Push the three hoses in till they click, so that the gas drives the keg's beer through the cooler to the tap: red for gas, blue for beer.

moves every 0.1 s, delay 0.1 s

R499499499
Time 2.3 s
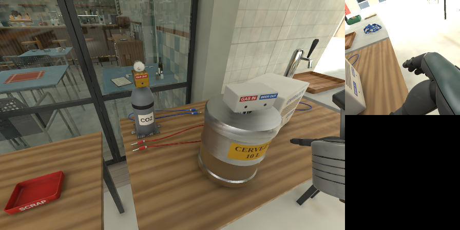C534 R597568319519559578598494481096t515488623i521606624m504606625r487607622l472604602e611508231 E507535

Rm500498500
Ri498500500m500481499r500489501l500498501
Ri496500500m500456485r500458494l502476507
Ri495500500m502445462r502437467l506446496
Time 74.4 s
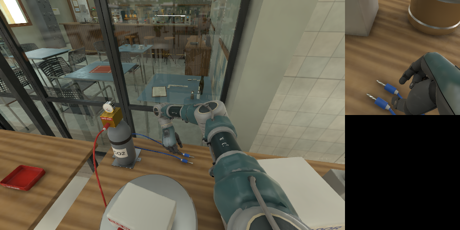C536 R511646377549587501482512402014t515526624i515567625m506544574r490540566l479539560e533570343 E456536

R499501498499501500500
hold
hold
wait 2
R501498498
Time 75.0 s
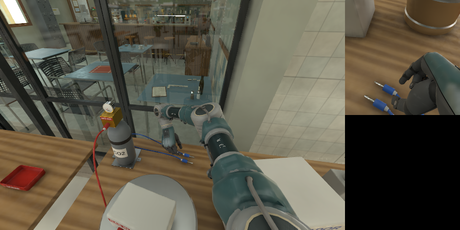C536 R510647377549587499480510402014t515526624i515567625m506544574r490540566l479539560e530572342 E456536

R502498498
hold
hold
hold
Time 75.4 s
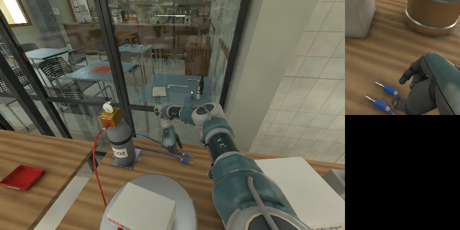C536 R511647377549587499480510402014t515526624i515567625m506544574r490540566l479539560e531572342 E456536

R503510494
R506522490
R509528490500501500500
R509527492
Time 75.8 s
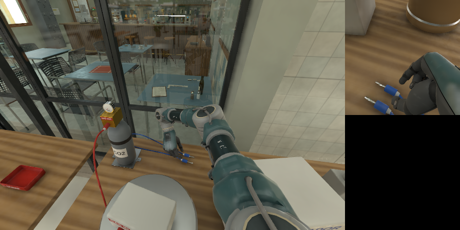C536 R512653375550587499480510402014t515526624i515567625m506544574r490540566l479539560e532574342 E456536

R507522495
R505516497
R503508498
R502502498
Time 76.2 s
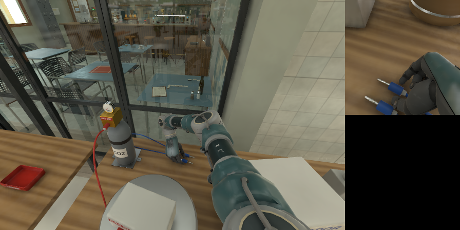C536 R515662374550587498479510403014t515526624i515567625m506544574r490540566l479539560e531579341 E456536

hold
hold
R500500498t500506500i500496500
R500501498
R500501498500499500500t500505500i500495500
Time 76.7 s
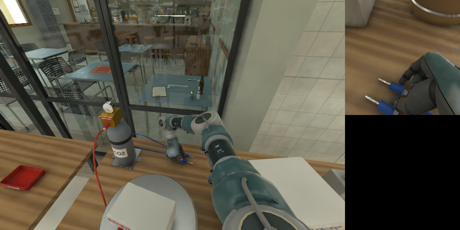C536 R515662374549587498479510403010t515529624i515565625m506543574r490540566l479539560e531579341 E456536

Rt500504500i500495500
Rt500504500i500495500
R501501499501500500500t500501500i500499500
Rt501510497i502489497m500500499r500500499l500500499
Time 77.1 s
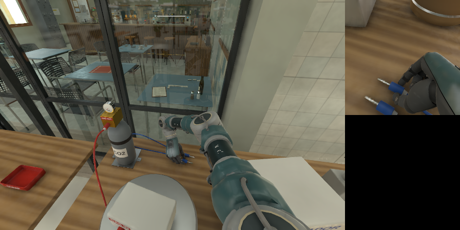C536 R515662374549587498480509402005t515533625i515562626m506543574r490540566l479539560e531580341 E456536

Rt502520492i504479491m500500497r500500497l501500497
Rt503527488i505472487
R500499499m500500497r500500497l501501497
R498491498t503527489m500500497r500500497l501500497
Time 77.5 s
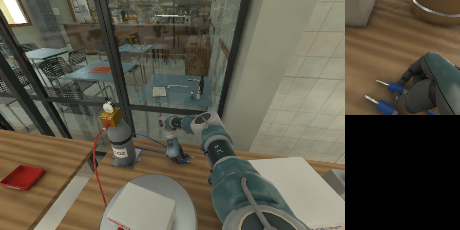C536 R515662374549587499480510402002t515535624i516560625m506544571r490540563l479539557e531579341 E456536

R494483498t503523491i504477490m500500497r500500497l500500498
R491475497t502516495i503485495m500500497r500500497l500500498e502485503
R490472497t502512496i502489496m500500497r500500497l500500498e501484503
R492476497i502488496m500500497l500501498
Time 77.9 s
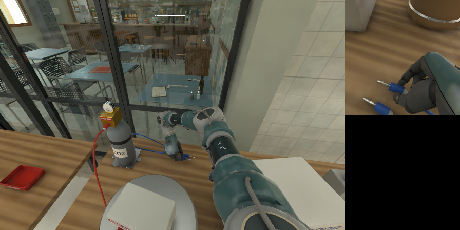C536 R512654374549587499480510402003t515534624i516560625m506544568r490540559l479540554e533573342 E456536

R494482498m500500497r500501498l500501498
R497490498m500500497
hold
Rm500501498r499501499l500501499
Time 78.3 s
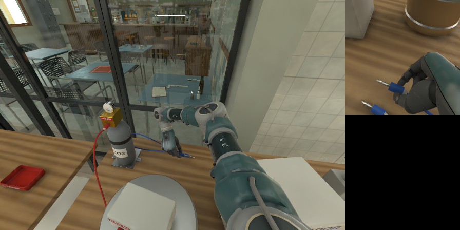C536 R510649373549587499480510402003t515534624i516561625m506544564r491541558l479541552e534571342 E456536

hold
hold
Rr500502499
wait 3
R501489497502497500500
R503479496505494500500
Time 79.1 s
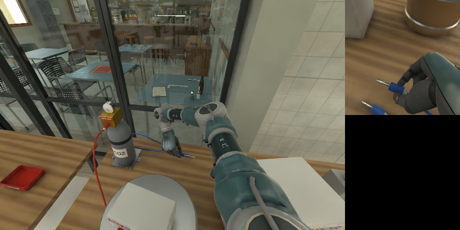C536 R511648373549587500482511402004t515534624i516561625m506545563r490543556l478542551e535570342 E456536

R507471496508491500500
R509469496509488500500
R509468496510486500500
R509469496511485500500
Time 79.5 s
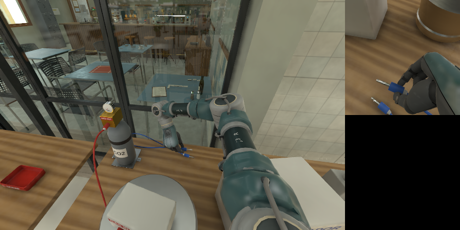C536 R513636373547586519498523403004t515534624i516561625m506545563r490543556l478542551e546561342 E456536

R510471496512485501500
R510471496511485502500
R510472496511485502500
R510472496511485502500t503512497
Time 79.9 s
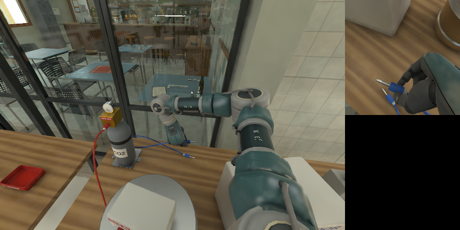C536 R517625373539583540516537408004t515534624i516561625m506545563r490543556l478542551e556557339 E456536

R510473496511485503500
R511473496510485504500
R511474496510485505500
R512474497510485505500
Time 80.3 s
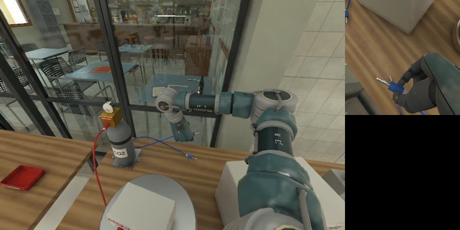C536 R521614373524577560532552421004t516534624i516560625m506545563r490543556l478542551e569555334 E456536

R511475497509485505500
R511475497509485505500
R511475497509485506500
R512476498509485507500
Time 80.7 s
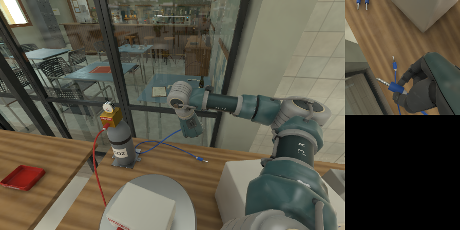C536 R524604373503569573543565437004t516534624i516560625m506545563r490543556l478542551e581557326 E456536

R511478498508486507500
R509481498506488506500
R507483498505490505500e515512481
R506485499505491505500e514514482
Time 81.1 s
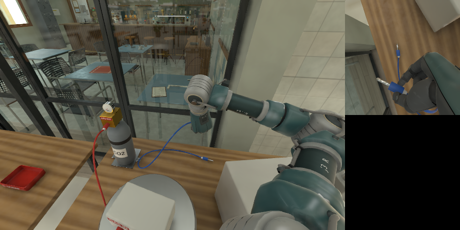C536 R528594373480560578547575454004t516534624i516560625m506545563r490543556l478542551e594562315 E456536

R506486499504491505500
R507487499504492504500
R504491498503495503500
hold
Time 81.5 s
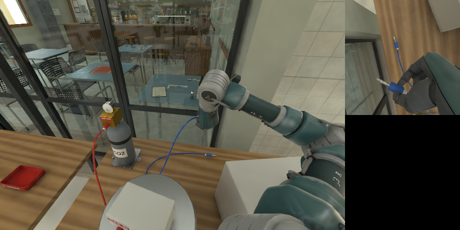C536 R530589373468554578547580463004t516534624i516560625m506545563r490543556l478542551e598566309 E456536

hold
hold
hold
hold
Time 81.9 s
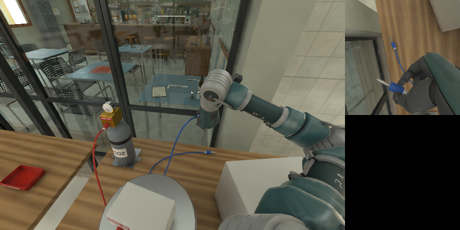C536 R530589373468554578547581464004t516534624i516560625m506545563r490543556l478542551e598566308 E456536

R500500499
hold
hold
R499499499
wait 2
B496503499
